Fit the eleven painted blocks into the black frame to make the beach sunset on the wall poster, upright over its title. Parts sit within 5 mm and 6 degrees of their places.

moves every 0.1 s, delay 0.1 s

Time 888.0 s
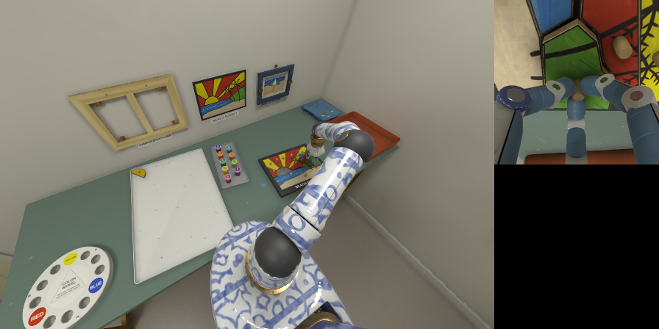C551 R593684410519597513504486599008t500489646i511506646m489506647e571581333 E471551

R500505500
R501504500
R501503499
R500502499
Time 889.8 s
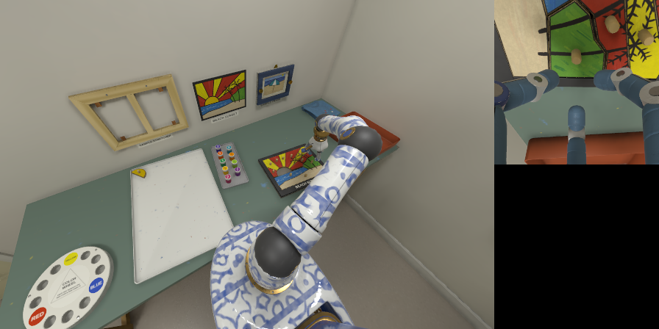C551 R593672410519597514504485599039t500473646i523514646m476514646e571576329 E471551

R499488500i501500500
hold
R501500500
hold
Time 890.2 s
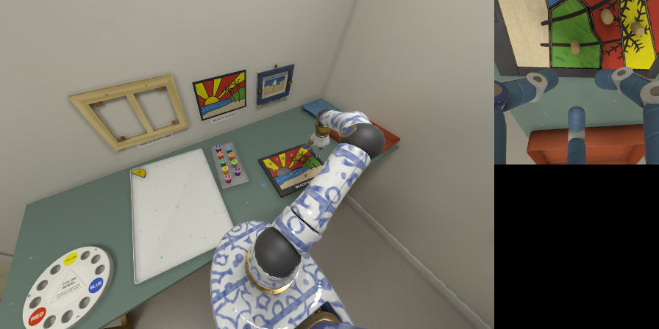C551 R593667410519597513504486599040t500472646i524514647m476514647e570573328 E471551

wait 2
B500505500
B500513500
B500523500
B501532500
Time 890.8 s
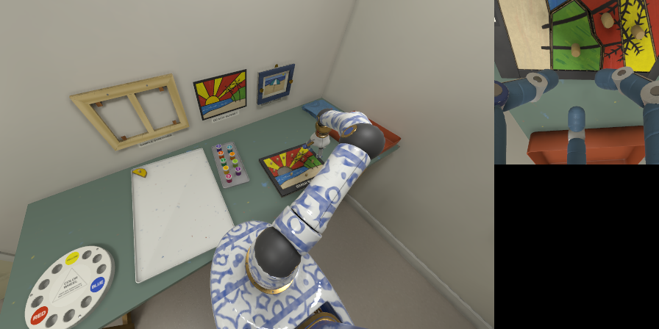C551 R593667409519597513504486599040t500472646i524514647m476514647e569573328 E471551

B501540500
B501545500
B500551500
B501555500
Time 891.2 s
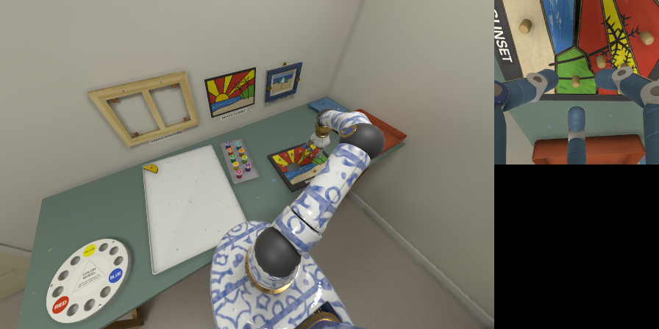C551 R593667410519597513504486599040t500472646i524514647m476514647e570573328 E471551

B501558500
R499499500 B501558500
B501557499
B501555499
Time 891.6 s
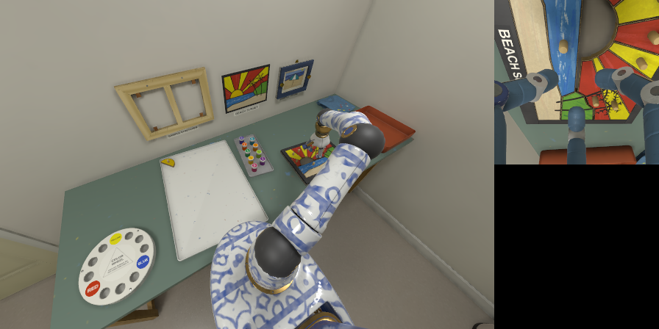C551 R593667410519597513504486599040t500472646i524514647m476514647e570573328 E471551

B501551500
B500546500
B500538500
B501531500
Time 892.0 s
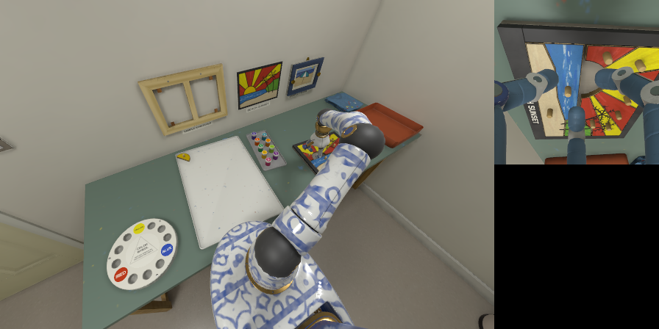C551 R593667410519597513504486599040t500472646i524514647m476514647e570573328 E471551

B501523500
B500514500
hold
hold
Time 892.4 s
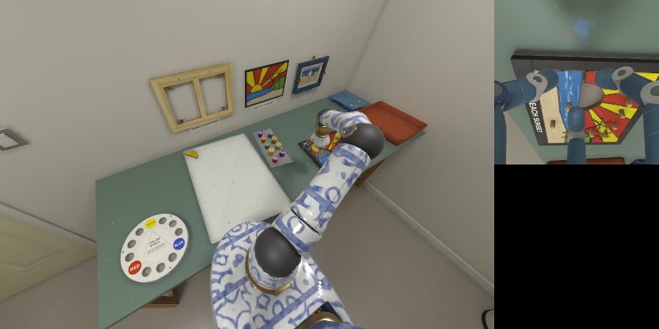C551 R593667410519597514504486599040t500472646i524514647m476514647e570573328 E471551

hold
hold
R496500500501500500500
R492500501502501501500
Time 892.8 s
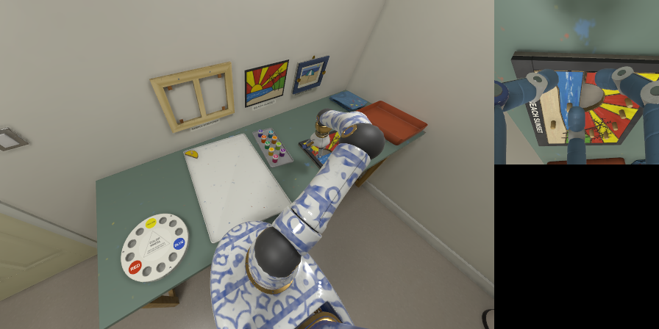C551 R593667410519597513504486599040t500472646i524514647m476514647e570573328 E471551

R479500502504502503500
R467501503508503505500
R457501504510503506500
R451501504511504507500
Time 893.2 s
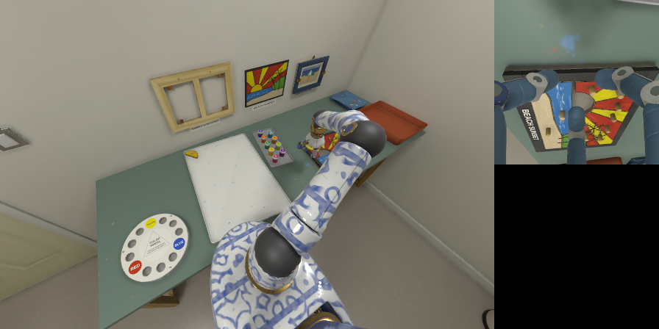C551 R584667411515597520507479597040t500472646i524514647m476514647e568569327 E471551

R447502504511504507500e486483497
R447502504511503507500e484485500
R448502505511503508500e480486503
R448502505510503508500e474486506
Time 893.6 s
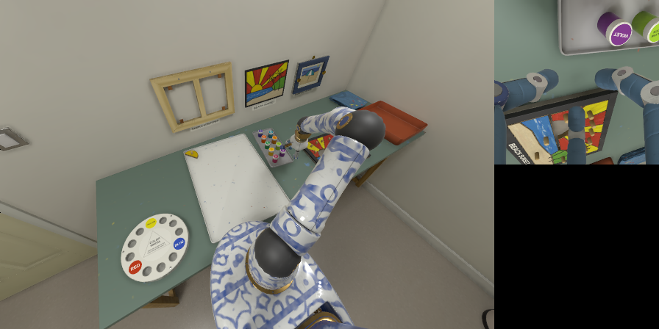C551 R562668413508593535515464592040t500472646i524514647m476514647e561561326 E471551

R448502504509503507500e466486509
R447503504509503507500e456486512
R448503504508503507500e445488514
R448503504506503508500e434491514
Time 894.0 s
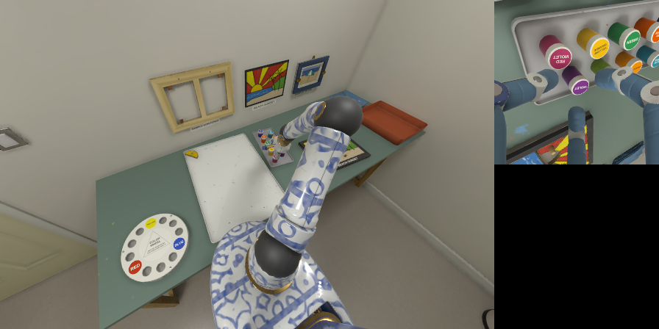C551 R539669416500587549524453585040t500472646i524514647m476514647e546555330 E471551

R448503505506503507500e433496512
R448502505505503507500e439500507
R448501507505503506500e445503504
R447501506504503506500
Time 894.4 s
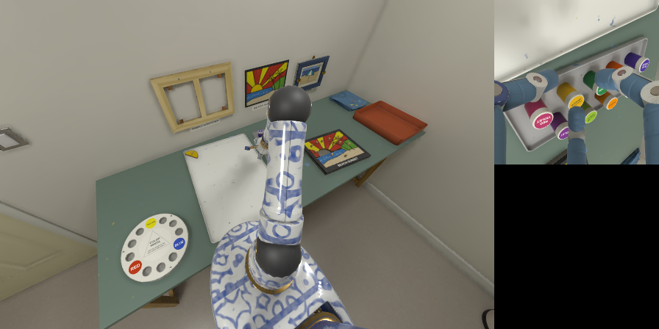C551 R516670418493582556533449579040t500472646i524514647m476514647e519553335 E471551

R449502505503503505500
R448502505502503505500
R447502506500502506500
R447502506499502506500
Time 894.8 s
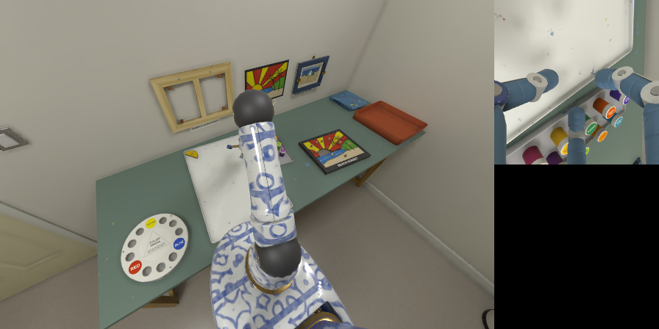C551 R493671421489579561541448575040t500472646i524514647m476514647e500556335 E471551

R449502506499503505500
R448502505498503505500
R448502505497503505500
R448502506496503505500
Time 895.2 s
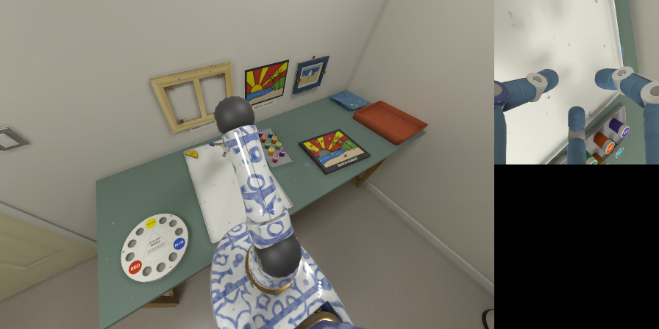C551 R470672423485579559548454575040t500472646i524514647m476514647e491560335 E471551

R448502506496503504500
R448501506495503504500
R448501506495504504500
R449501506494504504500
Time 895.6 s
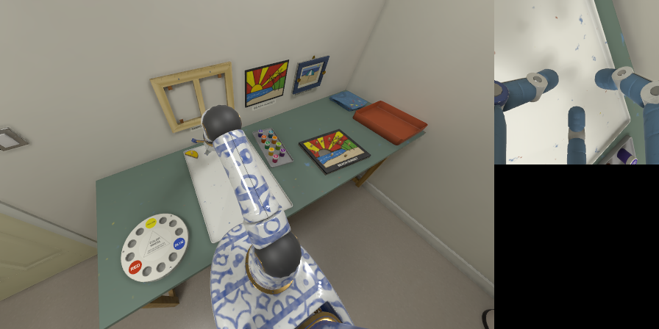C551 R447673426482582554554462575040t500472646i524514647m476514647e483567337 E471551

R447501506494504503500
R450502507494504503500e485533509
R454505506494503503500
R463508506495503502500
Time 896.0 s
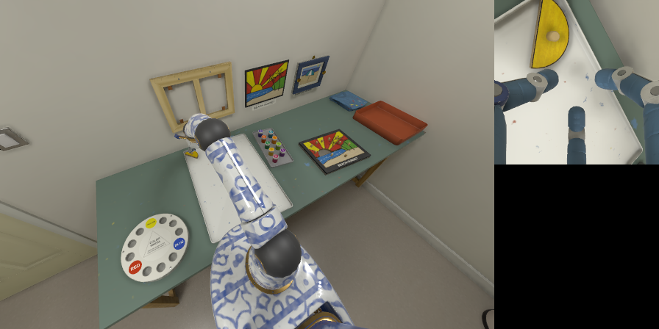C551 R424674428482586547561472574040t500472646i524514647m476514647e475579340 E471551

R475514504497502502500
R487518502
R495515501500500501500
R499509501
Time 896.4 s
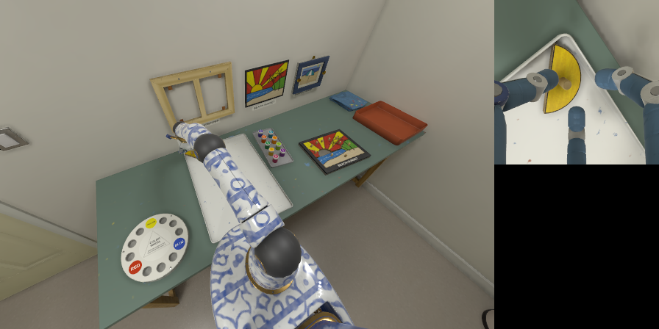C551 R412680429482588543564477574040t500472646i524514647m476514647e470594342 E471551

R500503501
hold
hold
hold
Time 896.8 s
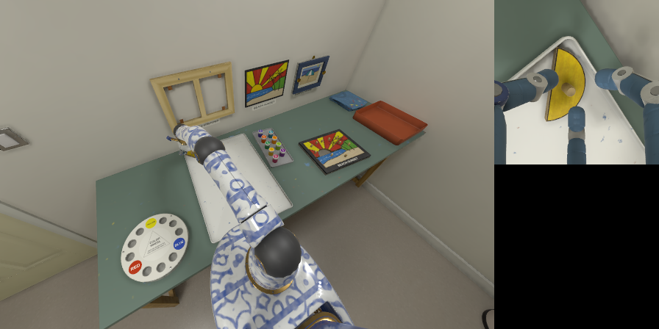C551 R412682429481588543564478574040t500472646i524514647m476514647e469597343 E471551

hold
R502503500500501500500t500504500i496498500m504498500
R504507500500502500500
R504510500i496498500m504498500
R503512501500501500500t500504500i496497500m504497500
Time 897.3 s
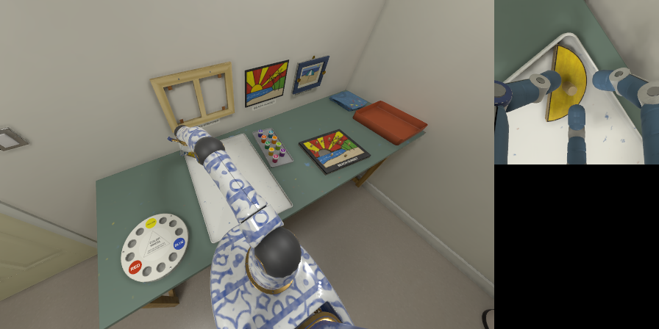C551 R413684430482588543565478573033t500476646i521513647m479513647e469597343 E471551

R502511501t500504500i496497500m504497500
R501508500i496497500m504497500
Rt500504500i496498500m504498500
R500502500t500504500i496498500m504498500
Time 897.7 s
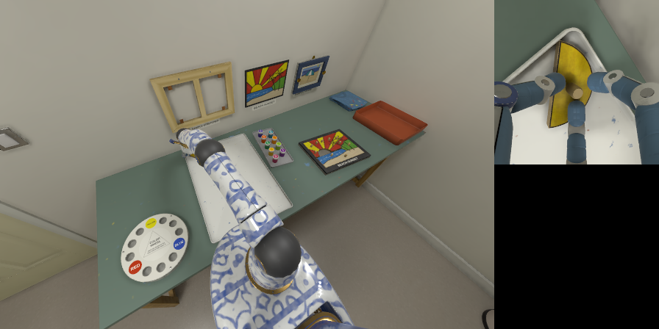C551 R414688430482588543565478572024t500480646i517510647m483510646e469600343 E471551

Ri496498500m504498500
Rt500499500i495497500m504497500
R500501500i495497500m503497500
Ri499500500m503497500
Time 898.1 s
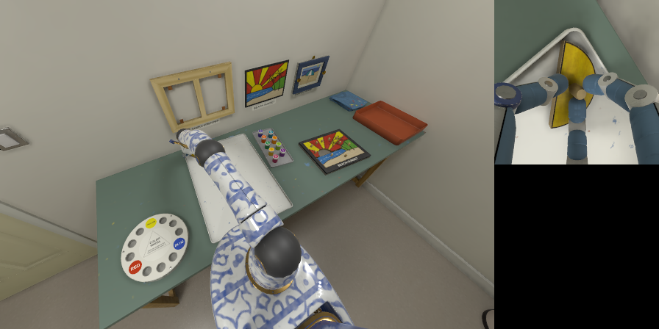C551 R414689430482588543565478572016t500481646i513507647m488507646e469600343 E471551

R500501500t500503499i496498497m503498498
Rt500507498i492496495m507496496
Rt500510497i488494493m510494494
R500500500
R500497500
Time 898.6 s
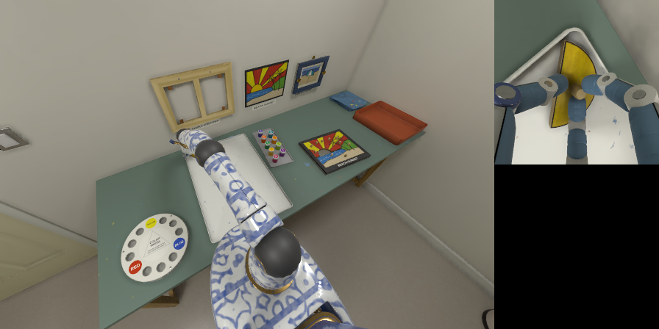C551 R413689430482588543565478572013t500483646i513507646m490507646e469600343 E471551

R500493500
R500480500t500502499i494498497m505498497
R500469500
R500462500
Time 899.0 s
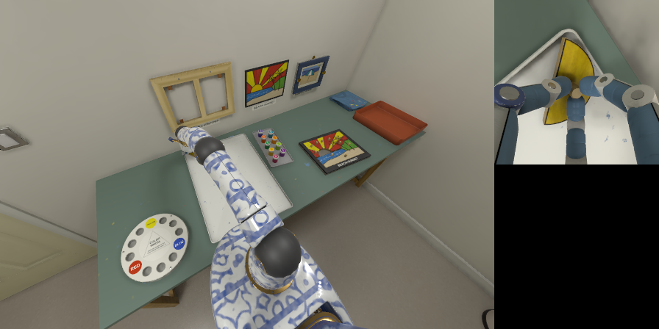C551 R414683430482588543565478572009t500486645i511505645m490505645e469597343 E471551

R500461500
R500469500
R500480500
R500491500
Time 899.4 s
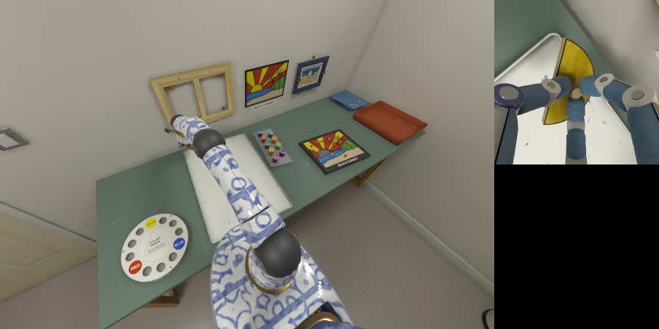C551 R414669430482588543565478572009t500486645i511505645m490505645e471588341 E471551

hold
hold
hold
B500497500
B500488500
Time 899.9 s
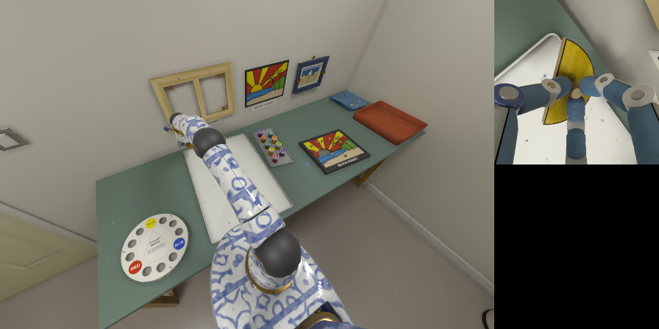C551 R414667430482588543565478572009t500486645i511505645m490505645e471587341 E471551

Rm506499498 B500476500
B500465500
B500456500
B500449500
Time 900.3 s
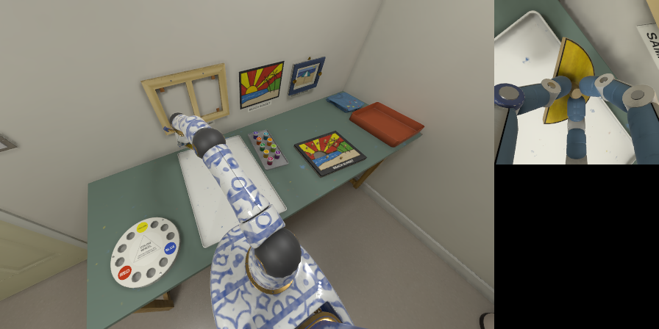C551 R414667430482588543565478572009t500486645i511505645m490506645e469587339 E471551

Rm505498497 B500445500
B500445500
B500447500
B500451500
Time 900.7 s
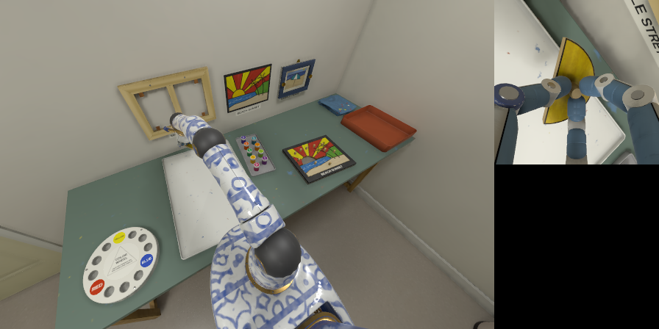C551 R414667430482588543565478572009t500486645i511505645m490506645e469587339 E471551

B500459499
B500470499
B500483500
Rm505497498
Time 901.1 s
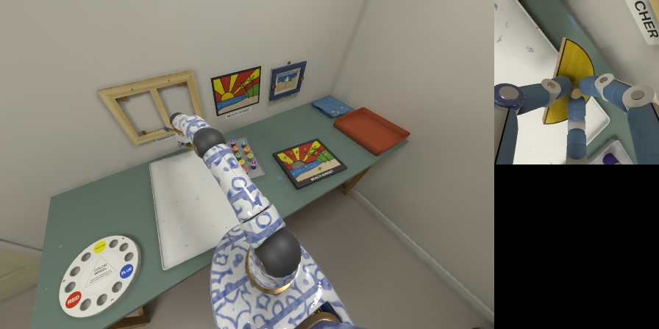C551 R413667430482588543565478572009t500486645i511505645m490506645e470587340 E471551

hold
hold
Rm505498497
Ri495497498
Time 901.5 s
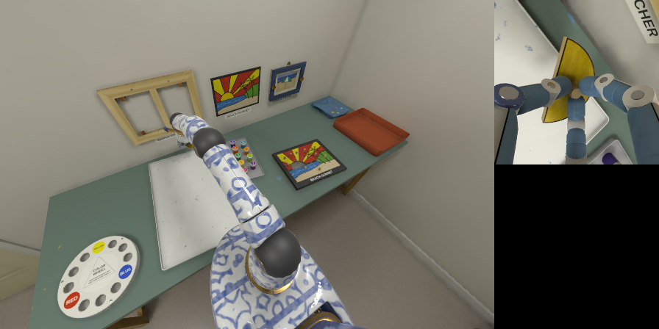C551 R414667430482588543565478572009t500486645i511505645m490505645e471587341 E471551

hold
hold
R504499499
R509499499501499501500
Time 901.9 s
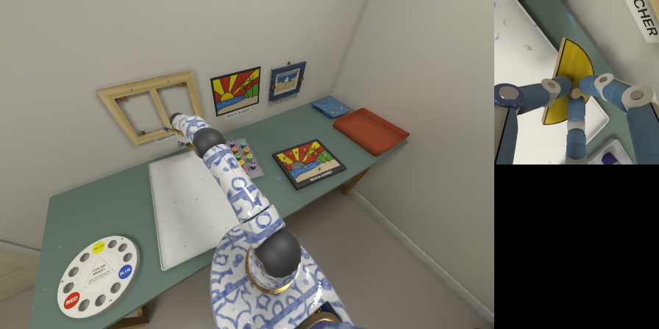C551 R414667430482588543565478572009t500486645i511505646m490505645e471587341 E471551

R521499497504496502500
R534498495506494503500
R546497492507493504500
R552498491507492505500
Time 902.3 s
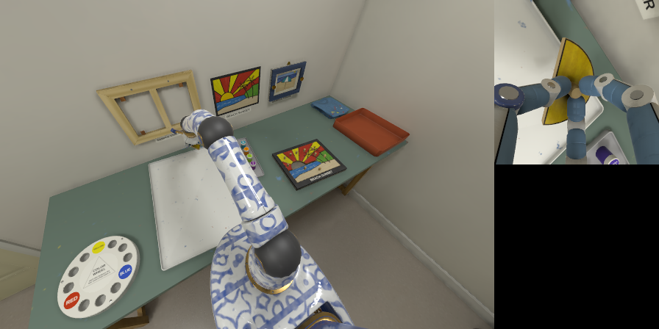C551 R425667428476584548561475575009t500486645i511505646m490505645e477576340 E471551

R554499491507491504500t500504498i493497496m506497497
R554499491507491503500t500505498i492497496m507497497
R553499491507491503500t500506497i491496495m508496496
R554499492506491502500
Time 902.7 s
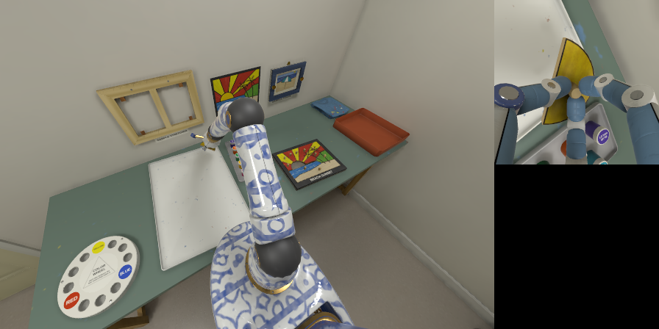C551 R448666425465577553553469579009t500486645i511505645m490505645e497563340 E471551

R554499492505491501500
R553499492505491501500
R554500492505491501500
R554501493504492500500
